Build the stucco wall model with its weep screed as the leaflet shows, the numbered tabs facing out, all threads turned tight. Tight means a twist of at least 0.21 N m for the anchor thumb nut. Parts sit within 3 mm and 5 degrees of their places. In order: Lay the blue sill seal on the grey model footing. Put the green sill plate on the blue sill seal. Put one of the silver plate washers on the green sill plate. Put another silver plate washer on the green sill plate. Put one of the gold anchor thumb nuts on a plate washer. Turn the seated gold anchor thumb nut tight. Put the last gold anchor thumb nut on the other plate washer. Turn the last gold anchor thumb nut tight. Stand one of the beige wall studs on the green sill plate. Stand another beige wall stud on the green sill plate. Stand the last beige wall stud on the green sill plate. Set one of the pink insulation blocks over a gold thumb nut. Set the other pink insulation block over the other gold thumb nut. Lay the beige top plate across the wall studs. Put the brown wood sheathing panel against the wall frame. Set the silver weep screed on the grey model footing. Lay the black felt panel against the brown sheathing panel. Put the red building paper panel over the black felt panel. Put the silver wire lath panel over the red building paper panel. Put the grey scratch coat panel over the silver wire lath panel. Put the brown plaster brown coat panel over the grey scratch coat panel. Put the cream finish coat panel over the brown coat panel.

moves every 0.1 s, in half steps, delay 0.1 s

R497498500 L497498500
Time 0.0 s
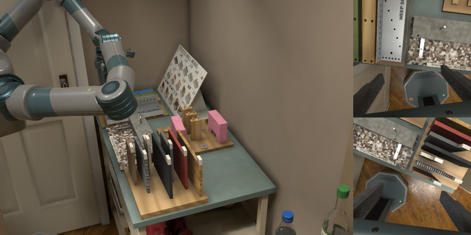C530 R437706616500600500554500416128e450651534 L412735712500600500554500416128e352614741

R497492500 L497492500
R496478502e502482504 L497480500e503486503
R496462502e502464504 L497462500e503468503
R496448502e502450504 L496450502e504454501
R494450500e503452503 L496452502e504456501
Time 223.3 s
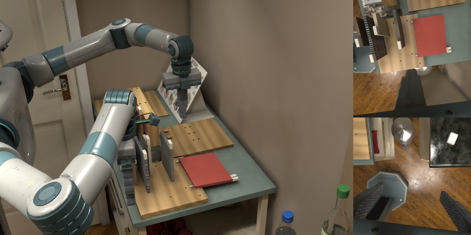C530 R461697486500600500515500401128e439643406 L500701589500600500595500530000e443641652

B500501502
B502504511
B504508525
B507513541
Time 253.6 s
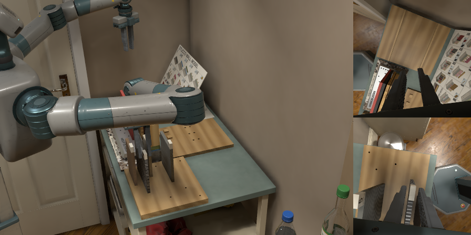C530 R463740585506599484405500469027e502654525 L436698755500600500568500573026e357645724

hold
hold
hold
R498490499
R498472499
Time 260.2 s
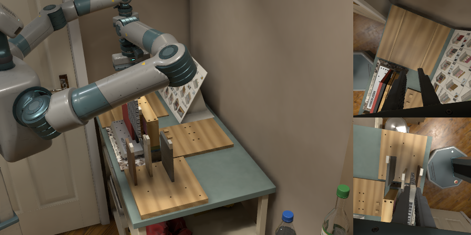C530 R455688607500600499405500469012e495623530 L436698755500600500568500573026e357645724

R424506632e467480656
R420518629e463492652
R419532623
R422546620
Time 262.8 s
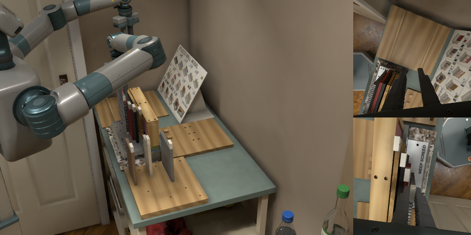C530 R435727678500600500405500469012e472644603 L436698755500600500568500573026e357645724

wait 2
R501502498
R503508500
R506516500
R504522498
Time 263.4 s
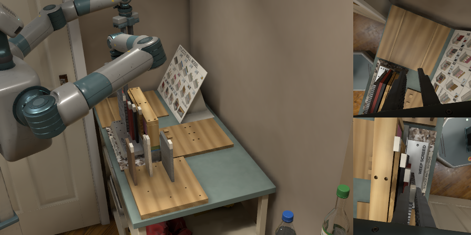C530 R435727678500600500405500469012e472644603 L436698755500600500568500573026e357645724

R503532497
R501536496
R501530496
R500516497503500500500
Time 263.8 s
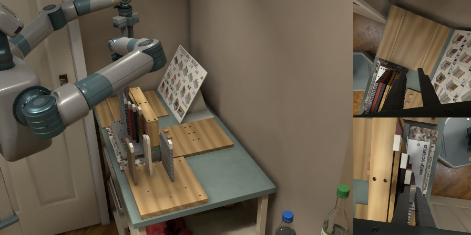C530 R435732678500600500405500469012e472647604 L436698755500600500568500573026e357645724

hold
hold
hold
R500498497500500500511
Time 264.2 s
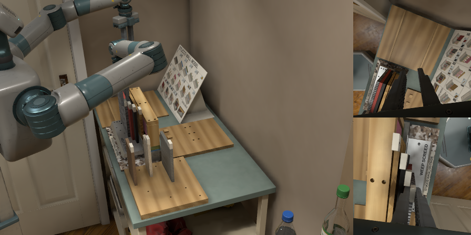C530 R435734678500600500405500469012e473648604 L436698755500600500568500573026e357645724

hold
hold
hold
R498496496
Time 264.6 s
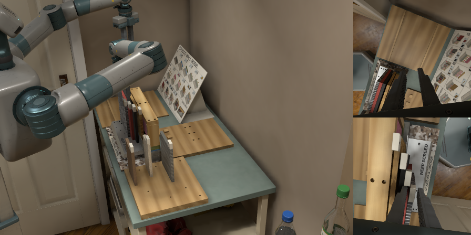C530 R435734679500600500405500469023e473648604 L436698755500600500568500573026e357645724

R498482496
R498466496
R501448496
R502438491500500500504
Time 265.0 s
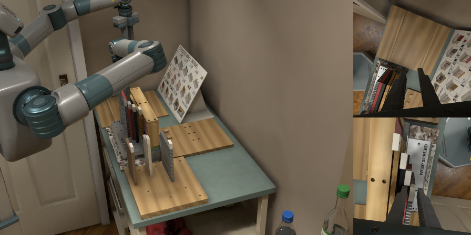C530 R435732679500600500405500469023e473647604 L436698755500600500568500573026e357645724

R514444478
R526458457
R548470425
R566474401
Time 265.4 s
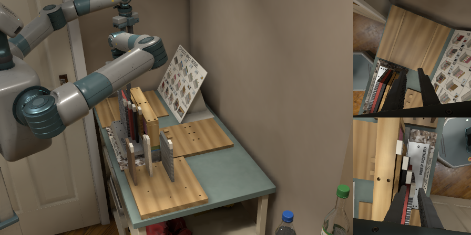C530 R437724676500600500405500469027e474642601 L436698755500600500568500573026e357645724

R578476380e573480389
R582480370e574482376
R581488367e569484370
R580494366
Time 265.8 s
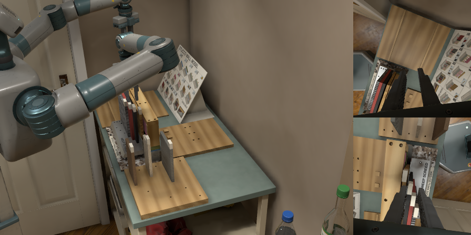C530 R448721661500600501405500469027e485639585 L436698755500600500568500573026e357645724

R581500367
R583504368
R586510368
R584514367
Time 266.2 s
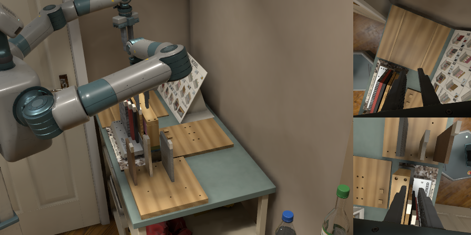C530 R460721641500600501405500469027e494638564 L436698755500600500568500573026e357645724

R584520367e532522354
R583522368e524522355
R582526370e515524358
R579526376e509530363
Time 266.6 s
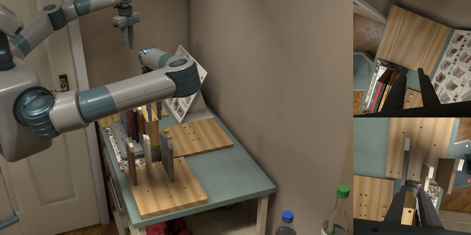C530 R474723621500600501405500469027e500641541 L436698755500600500568500573026e357645724

R567524394e502526386
R551522415
R531522448
R516526472
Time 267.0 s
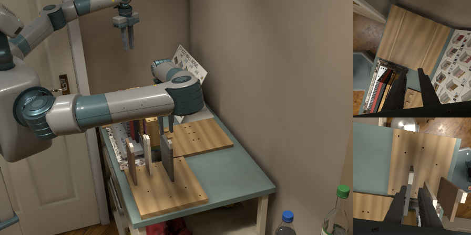C530 R485727604500600501405500469027e501645521 L436698755500600500568500573026e357645724

R505522488
hold
R498504499
hold
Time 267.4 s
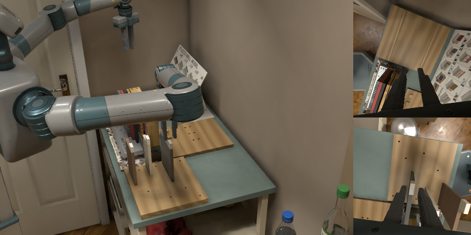C530 R487731600500600500405500469027e501647518 L436698755500600500568500573026e357645724

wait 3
R497500500
R496500502
hold
hold
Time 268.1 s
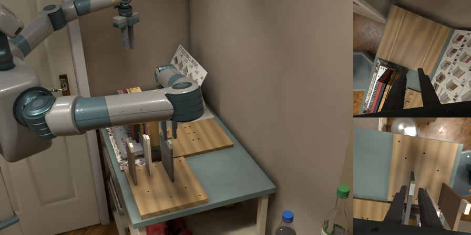C530 R487731600500600500405500469027e501647518 L436698755500600500568500573026e357645724

hold
R498498499
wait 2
R498506499
R498518499
R498534499
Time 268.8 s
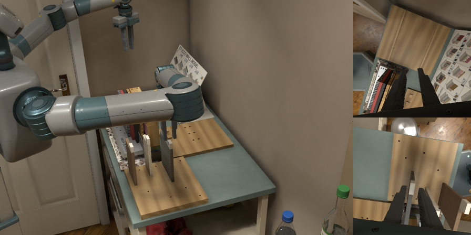C530 R487732601500600500405500469027e501647518 L436698755500600500568500573026e357645724

R498544499
R498544499
R498538499
R498524499
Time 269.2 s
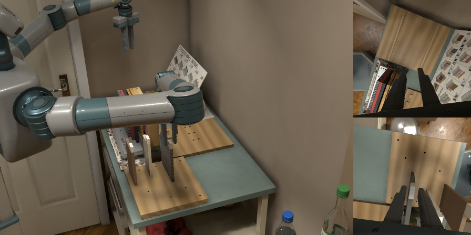C530 R487738601500600500405500469027e501650519 L436698755500600500568500573026e357645724

hold
hold
hold
R497498497501500498474
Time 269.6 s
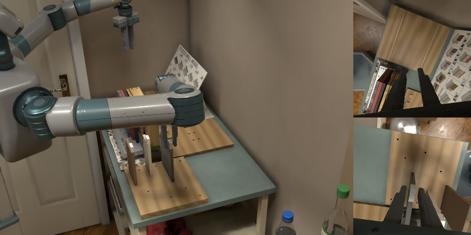C530 R487741601500600500405500469027e502652519 L436698755500600500568500573026e357645724

hold
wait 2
R498496499
R498482499
R498460499e497476500
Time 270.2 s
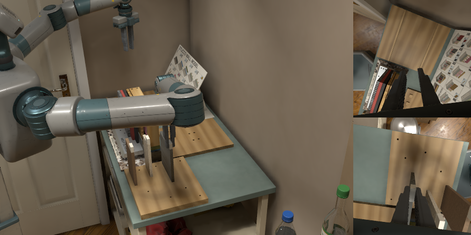C530 R487741601501600500405501469012e501652519 L436698755500600500568500573026e357645724

R498420499e494456495
R497384500e491442492
R494354500e488434490
R490342502e484424494
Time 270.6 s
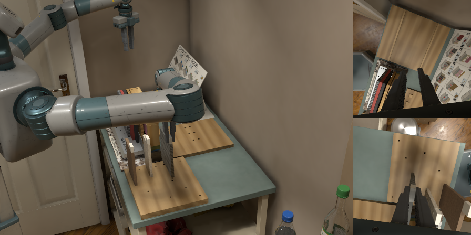C530 R487732601501600500405501469012e501647518 L436698755500600500568500573026e357645724

R487338502e481422497
R482338506e480422504
R471340512e480424514
R458346519e478424526
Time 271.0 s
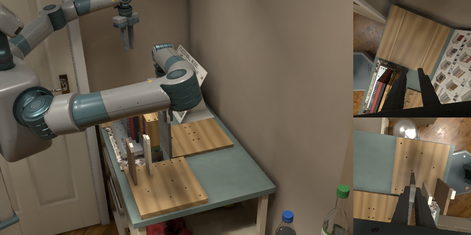C530 R486708601501600500405501469012e498635517 L436698755500600500568500573026e357645724

R433364532e478424542
R410386544e475424563
R387420559e476432584
R374450571e474440604
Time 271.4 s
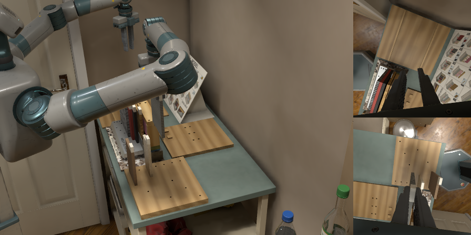C530 R478687605501600500405501469012e494623522 L436698755500600500568500573026e357645724

R368480582e474452620
R368500590502500501500e472462631
R373518594e469474639
R379532599e465486643
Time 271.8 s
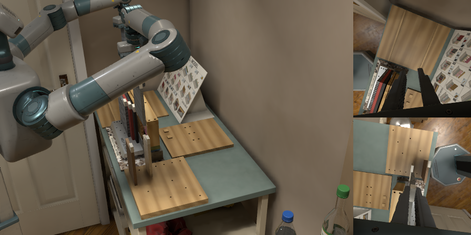C530 R459681617501600500405501469012e490614539 L436698755500600500568500573026e357645724

R388542604e461496648
R398548610e457508650
R409554617e452518649
R418560622e451530644
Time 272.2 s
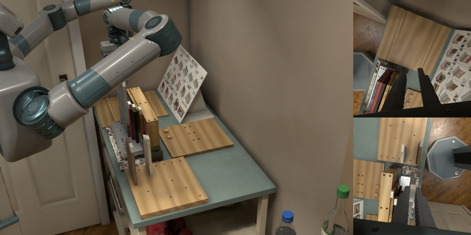C530 R441687633501600500405501469012e484611561 L436698755500600500568500573026e357645724

R429568624e449542640
R442574627e448550632
R458580627
R473586627
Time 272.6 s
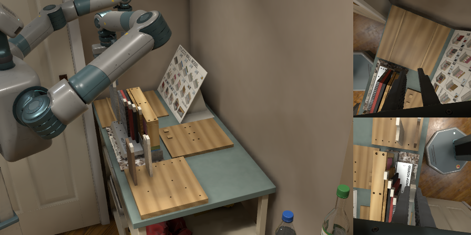C530 R429697653501600499405500469012e476616583 L436698755500600500568500573026e357645724

R490592626
R504596622
R516598608
R523594590
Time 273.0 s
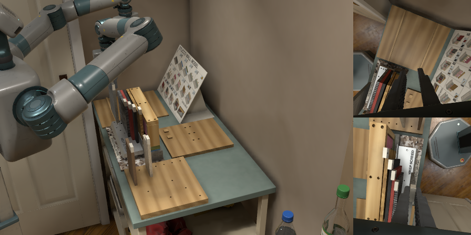C530 R426711672500600499405500469012e468627600 L436698755500600500568500573026e357645724

R520580559
R514562533503500500500
R509538511
R504520501
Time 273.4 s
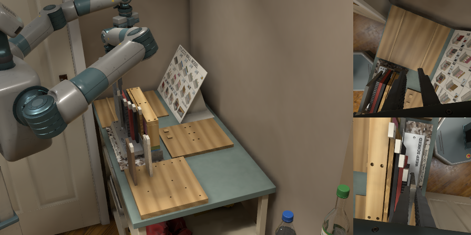C530 R428724684500600500405500469012e464638609 L436699755500600500568500573026e357645724

hold
hold
hold
hold
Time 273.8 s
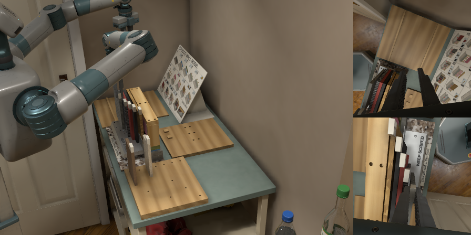C530 R429727685500600500405500469012e464640609 L436698755500600500568500573026e357645724

hold
hold
R501494496
R502494494
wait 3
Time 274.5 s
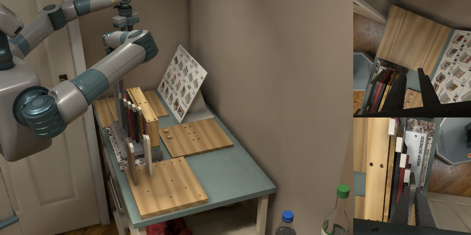C530 R429727685500600500405500469012e465640609 L436698755500600500568500573026e357645724

hold
R500502497
R501508498
R501516498
R501522498
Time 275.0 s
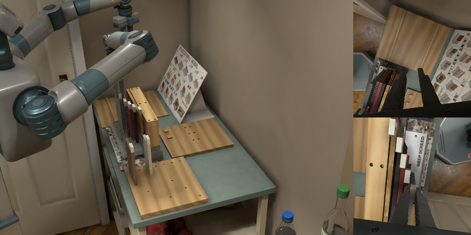C530 R429728685500600500405500469012e465640609 L436698755500600500568500573026e357645724

R501530498502500501500
R501536498
R500528497
R500516497
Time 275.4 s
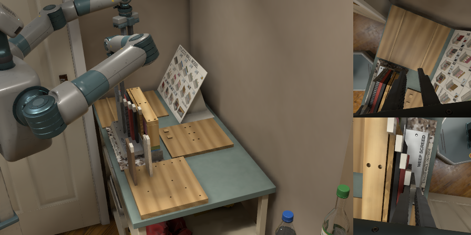C530 R430733685500600500405500469012e465643610 L436698755500600500568500573026e357645724

hold
hold
R500500494500500500511
hold
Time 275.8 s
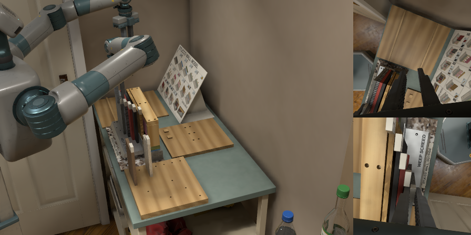C530 R430734685500600500405500469012e465644610 L436698755500600500568500573026e357645724

hold
R500498497
R500496497
R500482497
R500466497
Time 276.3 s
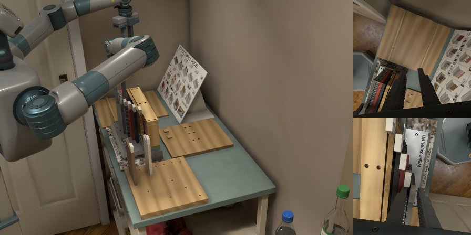C530 R430734685500600500405500469023e465644610 L436698755500600500568500573026e357645724

R500448497
R500438494
R502446476e507464482
R506458450500500500504
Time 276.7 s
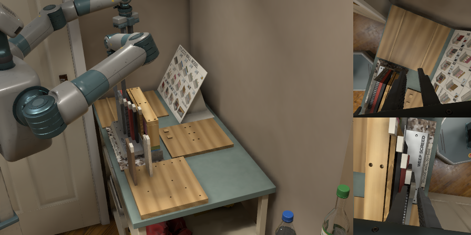C530 R430728685500600500405500469023e465641609 L436698755500600500568500573026e357645724

R512470415
R518476384
R522480363
R523484352
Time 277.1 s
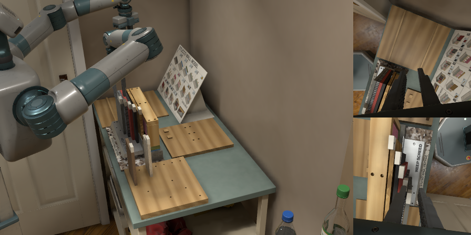C530 R431723675500600500405500469027e470634602 L436698755500600500568500573026e357645724

R526490349
R526496346e565478390
R527500347e562484387
R527504347e557486383
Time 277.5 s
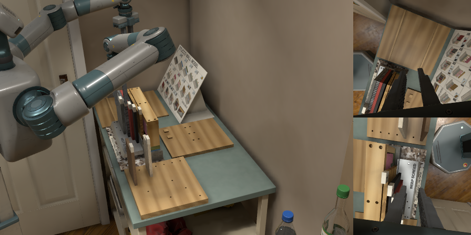C530 R435721653500600501405501469027e481630585 L436698755500600500568500573026e357645724

R530506347e554494381
R532508348e551500375
R536514350e549510371
R538520351e545516367
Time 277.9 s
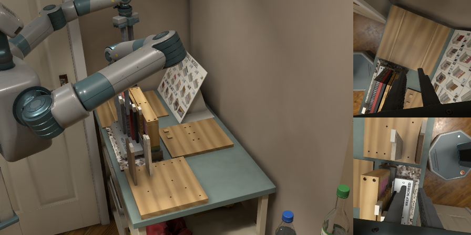C530 R440722631500600501405500469027e490627567 L436698755500600500568500573026e357645724

R538524354e540522363
R538528359e533524363
R531526380
R525524406
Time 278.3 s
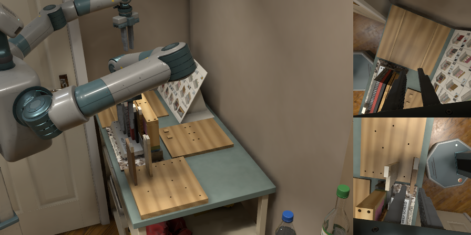C530 R446725609500600501405500469027e496629546 L436698755500600500568500573026e357645724

R514524441
R507526470
R502522488
hold
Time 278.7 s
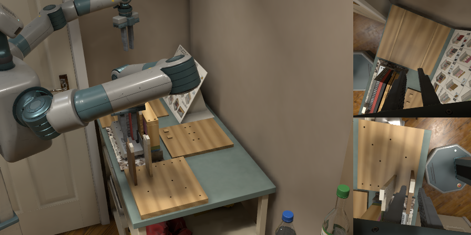C530 R449729597500600501405500469027e498633534 L436698755500600500568500573026e357645724

hold
R497500497
hold
hold
